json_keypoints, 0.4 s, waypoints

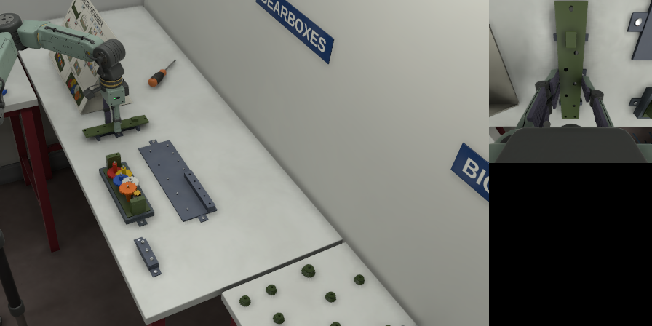R 582 -101 837, 0 0 -100, -39 -92 0, 39. Base. Camera -321 -1193 1921, 63 41 -66, 61 -79 9
{"arm": {"points": [582.0, -101.3, 957.3, 593.3, -73.9, 837.3, 570.2, -127.9, 837.2]}, "base": [0.0, 0.0, 0.000]}

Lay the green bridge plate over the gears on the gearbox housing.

{"arm": {"points": [560.1, -130.6, 987.6, 574.8, -109.2, 867.7, 545.4, -151.5, 867.6]}, "base": [-0.1, 0.0, 0.000]}
